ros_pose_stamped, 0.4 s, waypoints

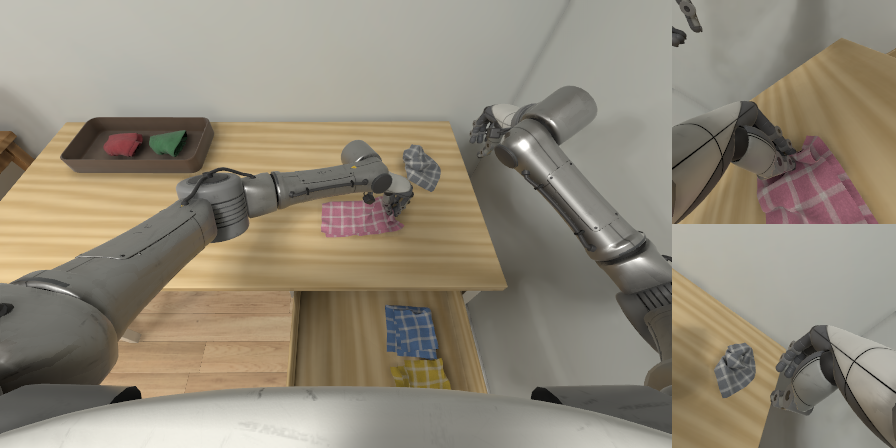R 682 -356 1042, 17 0 -98, 98 0 17, 28, tips 15 29 134, 25 73 136, 7 73 135, -11 73 131. L 629 -171 844, 1 -1 -100, -16 99 -1, 0, tips 17 -40 135, 25 -56 136, 6 -57 137, -11 -52 131. Base. Head 0 56. Camera 128 -3 1520, 56 0 -83, 0 -100 0
right_pose: {position: {x: 0.6819, y: -0.3559, z: 1.0422}, orientation: {x: 0.703, y: 0.705, z: 0.062, w: 0.062}}
right_gripper: {position: 0.0279}
right_thumb: {thumb_x: 0.0150, thumb_y: 0.0288, thumb_z: 0.1342}
right_index: {index_x: 0.0252, index_y: 0.0729, index_z: 0.1356}
right_middle: {middle_x: 0.0067, middle_y: 0.0729, middle_z: 0.1353}
right_ring: {ring_x: -0.0110, ring_y: 0.0727, ring_z: 0.1311}
left_pose: {position: {x: 0.6286, y: -0.1709, z: 0.8437}, orientation: {x: -0.079, y: 0.997, z: -0.007, w: 0.002}}
left_gripper: {position: 0.0000}
left_thumb: {thumb_x: 0.0168, thumb_y: -0.0404, thumb_z: 0.1353}
left_index: {index_x: 0.0254, index_y: -0.0557, index_z: 0.1362}
left_middle: {middle_x: 0.0064, middle_y: -0.0570, middle_z: 0.1367}
left_ring: {ring_x: -0.0110, ring_y: -0.0517, ring_z: 0.1314}
base: {forward: 0.0000, left: 0.0000, turn_left: 0.000}
head: {pan: 0.001, tilt: 0.976}

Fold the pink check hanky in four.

right_pose: {position: {x: 0.6814, y: -0.3556, z: 1.0425}, orientation: {x: 0.704, y: 0.705, z: 0.062, w: 0.062}}
right_gripper: {position: 0.0275}
right_thumb: {thumb_x: 0.0148, thumb_y: 0.0289, thumb_z: 0.1342}
right_index: {index_x: 0.0250, index_y: 0.0726, index_z: 0.1363}
right_ring: {ring_x: -0.0110, ring_y: 0.0727, ring_z: 0.1312}
left_pose: {position: {x: 0.6261, y: -0.1540, z: 0.8627}, orientation: {x: -0.076, y: 0.997, z: -0.035, w: 0.004}}
left_thumb: {thumb_x: 0.0188, thumb_y: -0.0585, thumb_z: 0.1289}
left_index: {index_x: 0.0229, index_y: -0.0448, index_z: 0.1325}
left_middle: {middle_x: 0.0060, middle_y: -0.0511, middle_z: 0.1335}
left_ring: {ring_x: -0.0110, ring_y: -0.0516, ring_z: 0.1315}
base: {forward: 0.0000, left: -0.0001, turn_left: 0.000}
